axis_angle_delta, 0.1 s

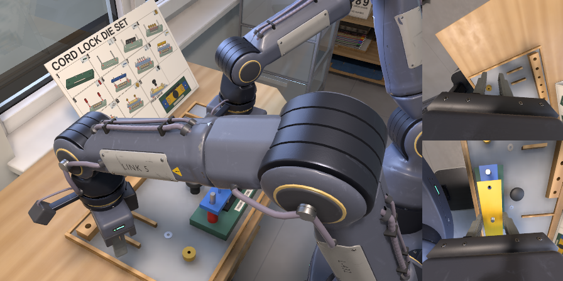R 396 -4 149, 0 0 -100, 100 -2 0, 43. L 471 294 161, 0 0 -100, 86 -52 1, 25. Base. Camera 147 561 740, 35 -65 -67, -88 -47 0

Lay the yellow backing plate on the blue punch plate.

right position: 0.0 -0.1 -0.2; rotation: -0.29 -0.01 -0.96 0.2; gripper: 3.3
left position: 0.0 0.0 0.0
base: 0.0 0.0 0.0
